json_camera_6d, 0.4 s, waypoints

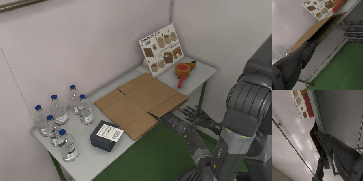R 355 126 1296, -64 -47 -61, -58 -23 78, 28, tips 55 104 74, 26 140 101, 5 153 102, -18 145 98, -40 123 85. L 185 215 1279, -12 58 81, 44 76 -48, 30, tips 55 -104 74, 26 -143 96, 4 -154 101, -18 -145 97, -39 -123 85. Base. Camera 1705, -2 -77 -64
{"right": {"position": [0.355, 0.126, 1.296], "rotation": [0.508, -0.853, 0.122, -0.576, -0.231, 0.784], "gripper": 0.028, "thumb": [0.055, 0.104, 0.074], "index": [0.026, 0.140, 0.101], "middle": [0.005, 0.153, 0.102], "ring": [-0.018, 0.145, 0.098], "little": [-0.040, 0.123, 0.085]}, "left": {"position": [0.185, 0.215, 1.279], "rotation": [0.891, -0.298, 0.343, 0.439, 0.758, -0.482], "gripper": 0.030, "thumb": [0.055, -0.104, 0.074], "index": [0.026, -0.143, 0.096], "middle": [0.004, -0.154, 0.101], "ring": [-0.018, -0.145, 0.097], "little": [-0.039, -0.123, 0.085]}, "base": [0.000, 0.000, 0.000]}

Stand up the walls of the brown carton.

{"right": {"position": [0.336, 0.080, 1.284], "rotation": [0.514, -0.850, 0.118, -0.571, -0.236, 0.786], "gripper": 0.027, "thumb": [0.055, 0.104, 0.074], "index": [0.027, 0.143, 0.098], "middle": [0.005, 0.153, 0.103], "ring": [-0.018, 0.144, 0.098], "little": [-0.040, 0.123, 0.084]}, "left": {"position": [0.187, 0.229, 1.282], "rotation": [0.887, -0.306, 0.346, 0.455, 0.707, -0.541], "gripper": 0.015, "thumb": [0.055, -0.104, 0.075], "index": [0.026, -0.141, 0.098], "middle": [0.003, -0.137, 0.117], "ring": [-0.018, -0.142, 0.101], "little": [-0.039, -0.123, 0.085]}, "base": [0.000, 0.000, 0.000]}
